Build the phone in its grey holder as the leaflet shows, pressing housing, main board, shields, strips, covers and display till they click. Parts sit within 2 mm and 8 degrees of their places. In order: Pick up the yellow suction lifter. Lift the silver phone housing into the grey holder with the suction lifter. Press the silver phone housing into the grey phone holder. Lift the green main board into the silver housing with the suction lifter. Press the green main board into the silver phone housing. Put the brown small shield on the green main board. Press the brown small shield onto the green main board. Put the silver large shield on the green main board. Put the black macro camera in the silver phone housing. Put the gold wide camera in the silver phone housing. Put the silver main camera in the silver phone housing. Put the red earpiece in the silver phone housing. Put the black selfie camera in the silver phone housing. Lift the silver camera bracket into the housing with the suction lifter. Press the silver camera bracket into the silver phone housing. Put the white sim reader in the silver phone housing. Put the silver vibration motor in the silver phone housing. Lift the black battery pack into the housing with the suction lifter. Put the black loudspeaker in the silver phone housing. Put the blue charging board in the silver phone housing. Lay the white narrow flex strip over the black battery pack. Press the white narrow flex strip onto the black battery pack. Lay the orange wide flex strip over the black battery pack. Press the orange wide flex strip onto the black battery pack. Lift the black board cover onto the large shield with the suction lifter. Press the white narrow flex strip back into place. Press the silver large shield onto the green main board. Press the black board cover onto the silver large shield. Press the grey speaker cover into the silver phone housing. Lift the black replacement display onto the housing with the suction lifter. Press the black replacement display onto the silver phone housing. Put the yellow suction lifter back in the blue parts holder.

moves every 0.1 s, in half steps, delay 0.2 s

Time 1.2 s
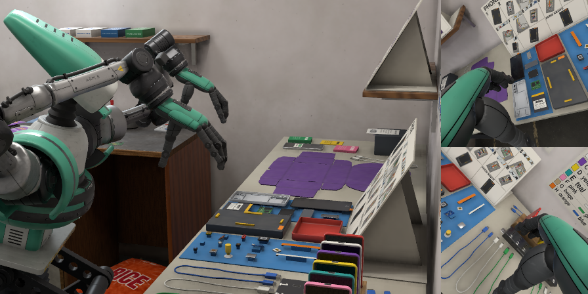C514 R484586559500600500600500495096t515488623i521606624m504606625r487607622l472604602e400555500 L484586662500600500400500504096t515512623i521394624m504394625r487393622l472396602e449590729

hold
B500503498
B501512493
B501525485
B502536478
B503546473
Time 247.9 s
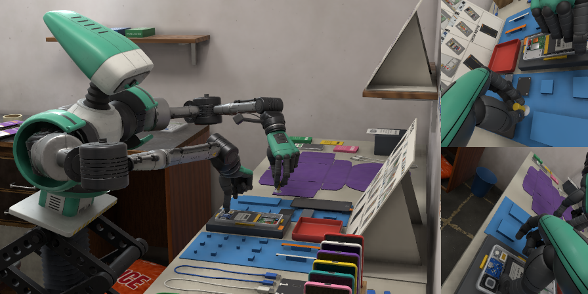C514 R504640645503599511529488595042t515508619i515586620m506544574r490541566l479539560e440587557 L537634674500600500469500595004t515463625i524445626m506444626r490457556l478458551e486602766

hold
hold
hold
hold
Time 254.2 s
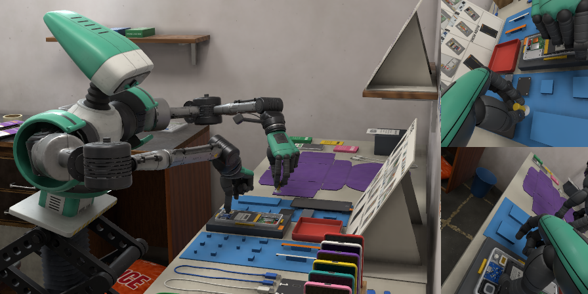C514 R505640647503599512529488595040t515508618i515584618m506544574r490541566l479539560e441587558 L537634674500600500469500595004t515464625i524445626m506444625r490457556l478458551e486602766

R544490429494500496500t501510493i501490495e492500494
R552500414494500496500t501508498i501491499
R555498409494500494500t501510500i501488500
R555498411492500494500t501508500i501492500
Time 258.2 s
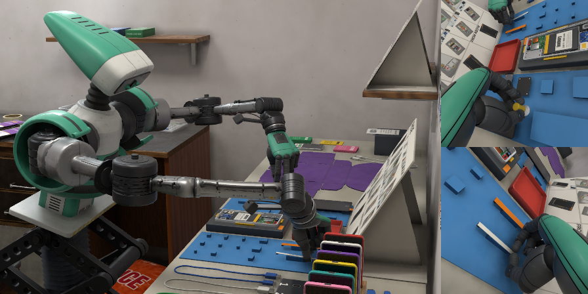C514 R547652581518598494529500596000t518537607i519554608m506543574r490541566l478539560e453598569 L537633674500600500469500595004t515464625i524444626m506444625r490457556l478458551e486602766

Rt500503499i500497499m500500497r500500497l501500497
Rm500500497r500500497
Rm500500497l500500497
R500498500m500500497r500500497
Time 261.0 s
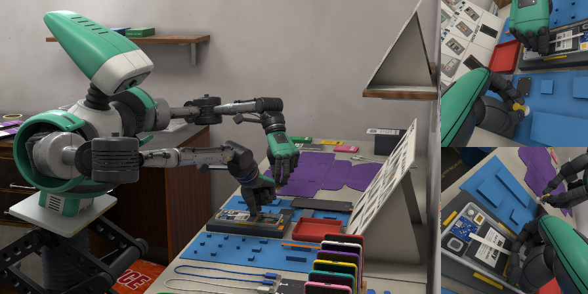C514 R521646636518598495533499594000t517538606i520551608m506545566r490542559l478541553e445585561 L537633674500600500469500595004t515464625i524444626m506444625r490457556l478458551e486602766

R500502500498500494500
R498504501498500494500
R499504503498500494500
R501506502
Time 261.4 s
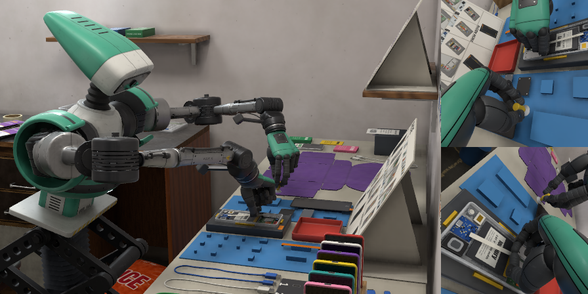C514 R521647637520598494533499594000t517538606i520551608m506545566r490542559l478541553e444585561 L537633674500600500469500595004t515464625i524445626m506444625r490457556l478458551e486602766

R500506500499500496500
hold
hold
hold
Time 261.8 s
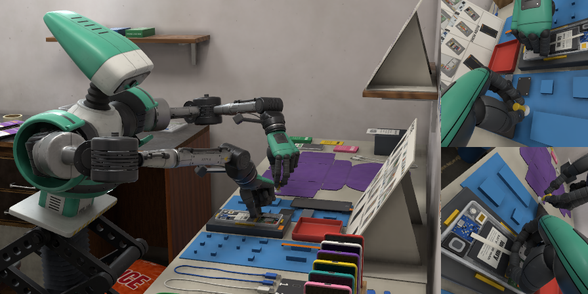C514 R521648637523597493533499594000t517538606i520551608m506545566r490542559l478541553e444585561 L537633674500600500469500595004t515464625i524445626m506444625r490457556l478458551e486602766

R500500500
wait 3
Rt501503499
Rt501502500i500499499m500499502r500500501l501499501
Rt500499500i499504500m500499505r500498503l501498503
Rt500497501i499508500m500499507r500498504l500499503
Rt501496501i499508500m500500503r500498504
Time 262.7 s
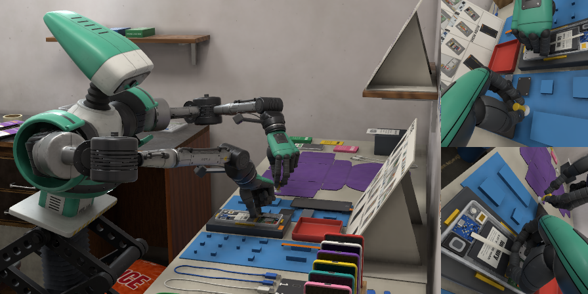C514 R521648637523597493533499594000t517538606i520552608m506544567r490542560l479540554e444585561 L537633674500600500469500595004t515464625i524445626m506444625r490457556l478458551e486602766

Rt500496501m500500502r500499503l500500502
Rt500497500m500500502r500500502
Rt500497500r500500502l500500502 Lt501490497m499506497
Rt500498500r500501501l500500502
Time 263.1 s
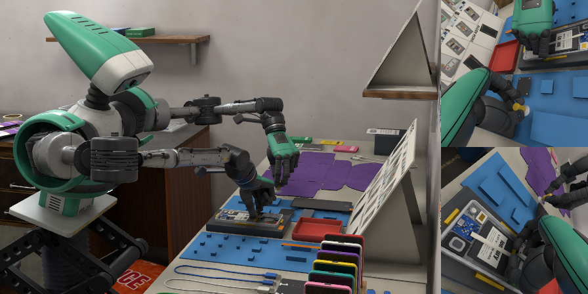C514 R521648637523597493533499594002t517534606i519560608m506543572r490539564l478539557e444585561 L537633674500600500469500595004t515464625i524445626m506444625r490457556l478458551e486602766

Ri499500500r500501501
hold
R500496500t500501500
R499490498501500502500
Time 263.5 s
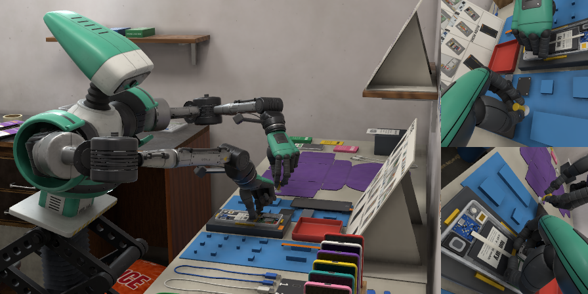C514 R521648637523597493533499594004t517532606i518560608m506543574r490540566l478539559e444585561 L537633674500600500469500595004t515464625i524445626m505445625r490457556l478458551e486602766

R497490497500500506500
R496496495502498512500t500501500
R496498495503496516500t500501500
R496498493503496516500
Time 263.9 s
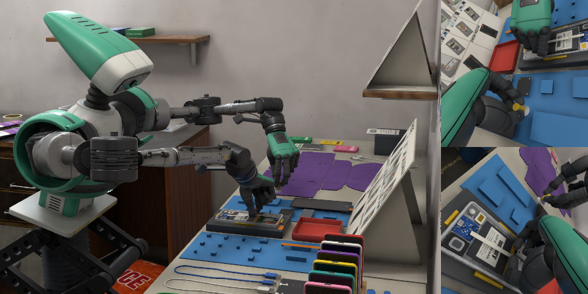C514 R521646636518598494533500595003t517533606i518560608m506543574r490540566l478539559e444585561 L537633674500600500469500595004t515464625i524445626m505445625r490457556l478458551e486602766

R494498494505498515500
R494500494505498515500
R494500494503498516500
R496498495502498514500
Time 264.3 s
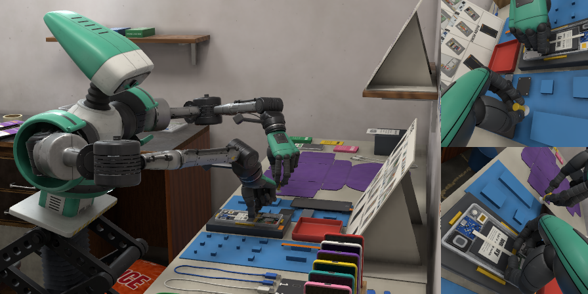C514 R519646635507600497531501595003t518534606i518560608m506543574r490540566l478539559e446587562 L537633674500600500469500595004t515464625i524445626m505445625r490457556l478458551e486602766

R497498497501498510500
hold
hold
R484500509502504499500e489494491
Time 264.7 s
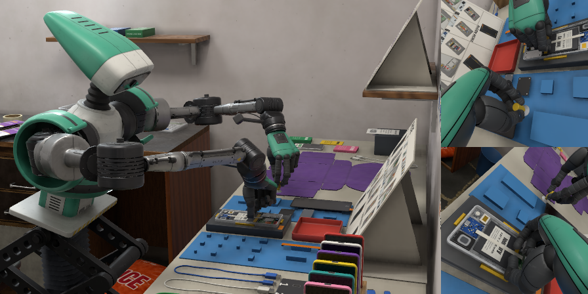C514 R518646634499600498529502596003t518534606i518560608m506543574r490540566l478539559e447588563 L537634674500600500469500595004t515464625i524445626m505445625r490457556l478458551e486602766

R469502516504508499500e483488487
R473504513
R484506509502502499500
R495508504500502500500
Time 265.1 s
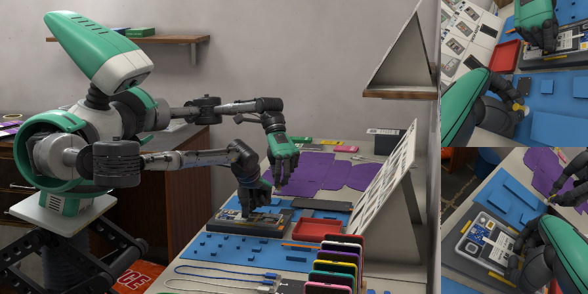C514 R514647636500600499532501595003t518534606i518560608m506543574r490540566l478539559e445587561 L537633674500600500469500595004t515464625i524445626m505445625r490457556l478458551e486602766

R499506503
R499502503
R499500504
hold
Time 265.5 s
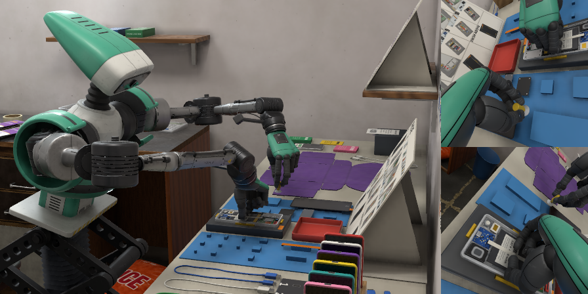C514 R513648637500600499533501594003t518534606i518560608m506543574r490540566l478539559e444587561 L537634674500600500469500595004t515464625i524445626m505445625r490457556l478458551e486602766

R501500504
hold
R501498502 Lt500490497m500504498
R501498502
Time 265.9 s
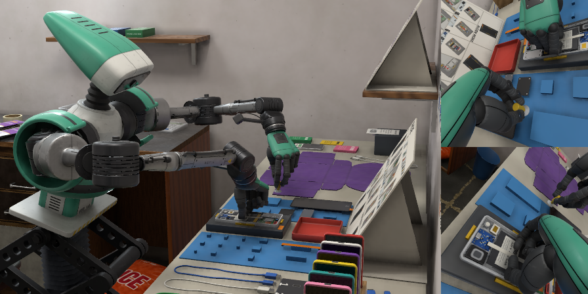C514 R513648638500600499533501594003t518534606i518560608m506543574r490540566l478539559e445587561 L537633674500600500469500595004t515464625i524445626m505445625r490457556l478458551e486602766

R501500504
R501500504
hold
R499498504
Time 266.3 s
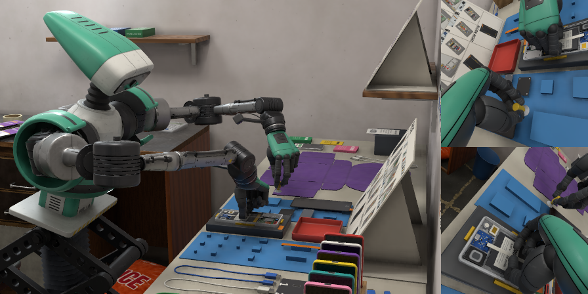C514 R514648638500600499533501594003t518534606i518560608m506543574r490540566l478539559e445587561 L537633674500600500469500595004t515464625i524445626m505444625r490457556l478458551e486602766

hold
R501500504
R501500504
hold
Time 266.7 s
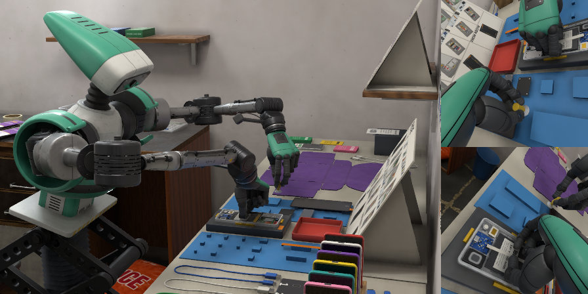C514 R514648639500600499533501594003t517534606i518560608m506543574r490540566l478539559e446587562 L537633674500600500469500595004t515464625i524445626m505444625r490457556l478458551e486602766

R501500504t500501500
hold
hold
Rt500501500
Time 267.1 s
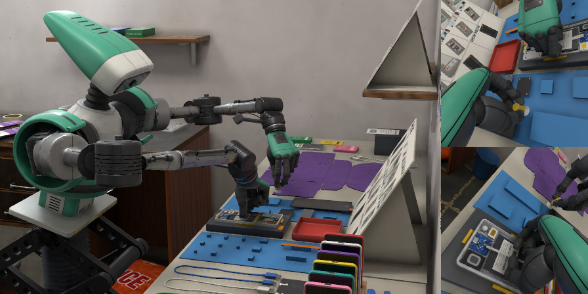C514 R514648640500600500533500594003t517533606i518560608m506543574r490540566l478539559e446587562 L537633674500600500469500595004t515464625i524445626m505444625r490457556l478458551e486602766

hold
hold
hold
R497500497
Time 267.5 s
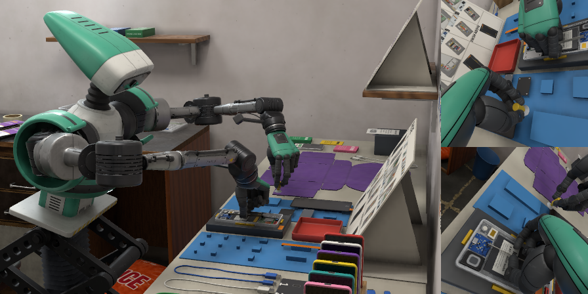C514 R514648640500600499533501594002t517534606i518560608m506543574r490540566l478539559e446587562 L537634674500600500469500595004t515464625i524445626m505444625r490457556l478458551e486602766

R498500494
R498498494
R499496496
R499492498
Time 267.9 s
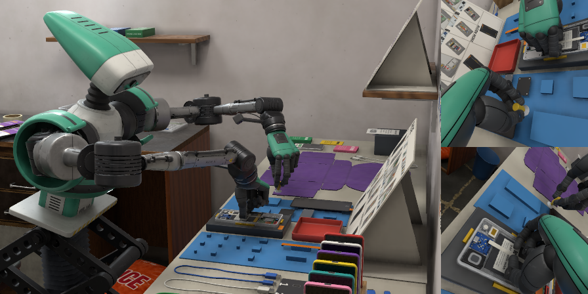C514 R514648639500600500533500594002t517534606i518560608m506543574r490540566l478539559e446587562 L537633674500600500469500595004t515464625i524445626m505444625r490457556l478458551e486602766

R499490496500498500500
R496492489498494501500
R494496481498492501500
R498498486498494501500
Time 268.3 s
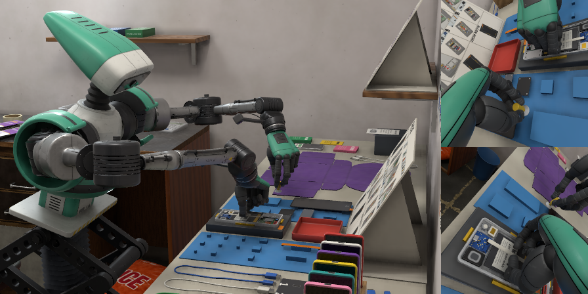C514 R513647637500600499531501595002t517534606i518560608m506543574r490540566l478539559e445587561 L537633674500600500469500595004t515464625i524445626m505444625r490457556l478458551e486602766

hold
hold
hold
R497504499
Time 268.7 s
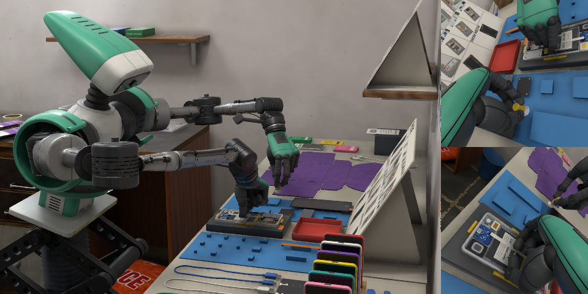C514 R513646636500600498529502596002t517534606i518560608m506543574r490540566l478539559e445587561 L537634674500600500469500595004t515464625i524445626m505444625r490457556l478458551e486602766

R497506499
R498508501
R500506500
R500506500
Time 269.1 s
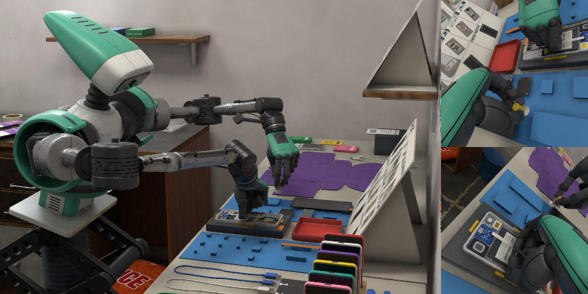C514 R513647635500600498529502596002t517534606i518560608m506543574r490540566l478539559e444588561 L537633674500600500469500595004t515464625i524445626m505444625r490457556l478458551e486602766

R500508500
hold
Ri500501502
hold
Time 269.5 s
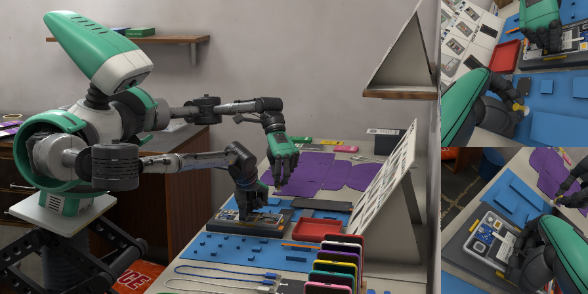C514 R513648636500600498529502596002t517534606i518559606m506543574r490540566l478539559e445588561 L537633674500600500469500595004t515464625i524445626m505444625r490457556l478458551e486602766

hold
hold
R497492499t500496500i499506503
R499478498i498507503e498484501
R510466491499500498500t500497500i499505501e499478503
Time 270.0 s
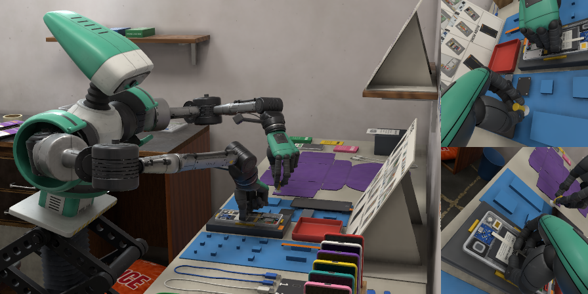C514 R513648636500600498529502596001t517534606i519559607m506543574r490540566l478539559e445588561 L537634674500600500469500595004t515464625i524445626m505444625r490457556l478458551e486602766

R520464479499500496500i500500499e498488501
R538476456498500494500e500502500
R555494436498500494500e505510503
R565500429499500492500i500499499e508512506
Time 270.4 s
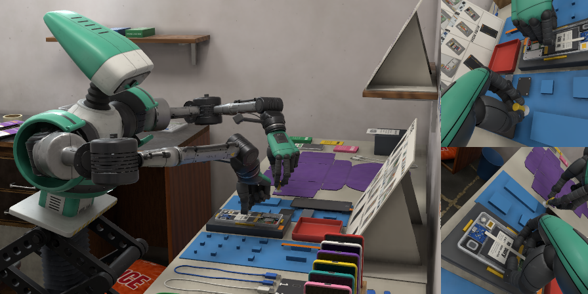C514 R515642633501600498529502596008t517531606i517565609m506543574r490540566l478539559e444585561 L537633674500600500469500595004t515464625i524445626m505444625r490457556l478458551e486602766

R567500426499500490500
R565498427497500490500
R565500429497500490500
R567500426497500490500
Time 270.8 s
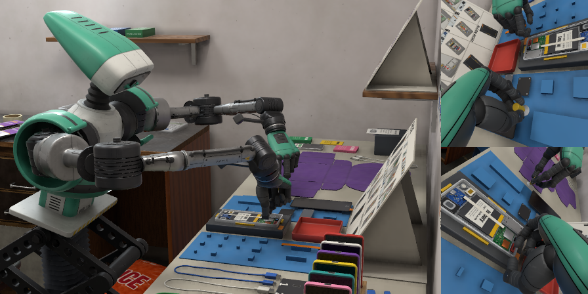C514 R529642619506600497529501596007t517531606i518563608m506543574r490540566l478539559e446588562 L537633674500600500469500595004t515464625i524445626m505444625r490457556l478458551e486602766

R565502427497500490500e529508531
R561508434497500490500
R551518444497500490500
R531532467
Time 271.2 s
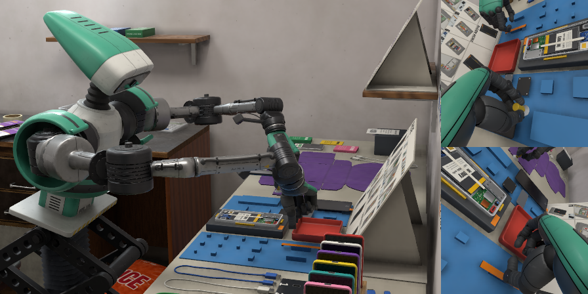C514 R545642601513599496529500596007t517531606i518563608m506543574r490540566l478539559e454592570 L537634674500600500469500595004t515464625i524445626m505444625r490457556l478458551e486602766

R511538488
R502526499
hold
hold
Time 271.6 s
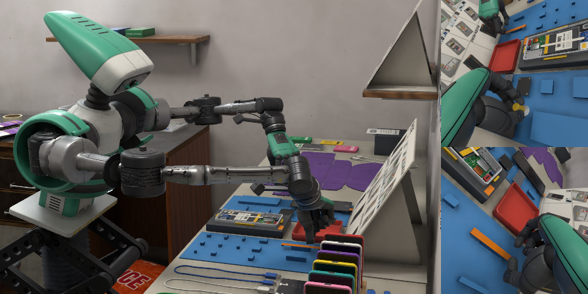C514 R551648595516599495529500596007t517531606i518563608m506543574r490540566l478539559e457596574 L537634674500600500469500595004t515464625i524445626m505444625r490457556l478458551e486602766

hold
R500506500
R501512497
R501514497
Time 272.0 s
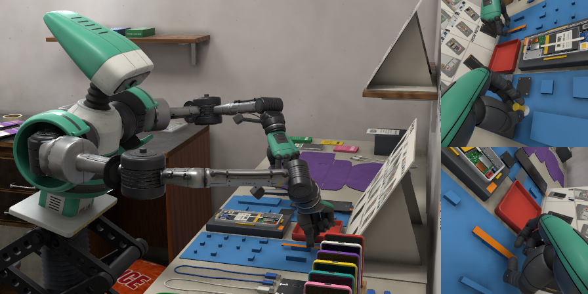C514 R551650595517598495529500596007t517531606i518563608m506543574r490540566l478539559e457597574 L537633674500600500469500595004t515464625i524445626m505444625r490457556l478458551e486602766

R502510499
R501506502
hold
hold
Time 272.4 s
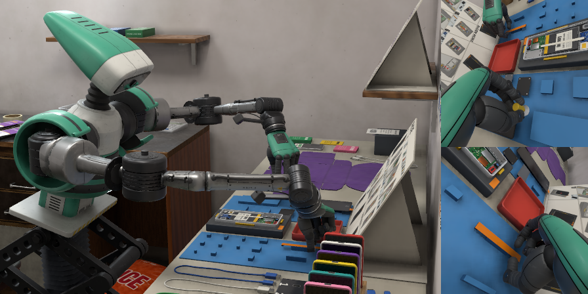C514 R551652595516598495529500596007t517531606i518563608m506543574r490540566l478539559e457598574 L537634674500600500469500595004t515464625i524445626m505444625r490457556l478458551e486602766

hold
Rt500505500i500495500
hold
Ri501495500 Lt501490497i498508497m501504499
Ri500496500
hold
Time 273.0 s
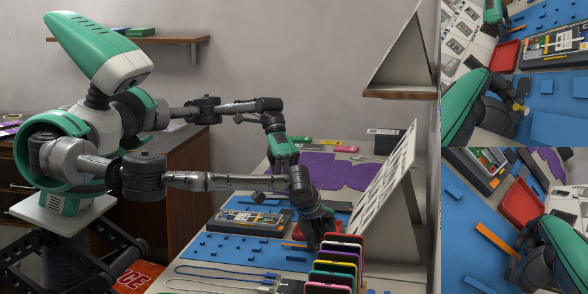C514 R551652595516598495529500596002t517534606i518560608m506543574r490540566l478539559e457598575 L537633674500600500469500595004t515464625i524445626m505444625r490457556l478458551e486602766

Rt500501500
Rt500498499i500499499
Rt501500498i501497498m500500498r500500498l501500498
Rm500500497r500500497
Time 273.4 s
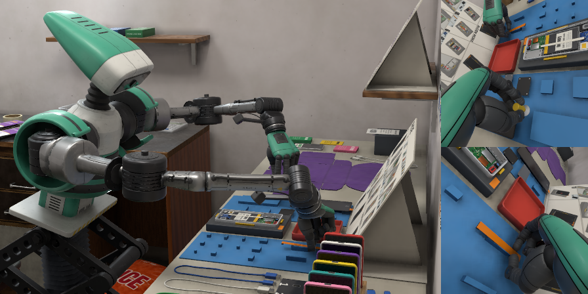C514 R551652595517598495529500596000t517536607i518557608m506543574r490540566l478539559e457598575 L537633674500600500469500595004t515464625i524445626m506444626r490457556l478458551e486602766

Rt500502499i500497499m500500497l501500497
Rm500500497r500500497
Ri500497499m500500497r500500497l500500498
Rt500503500m500500497l500501498
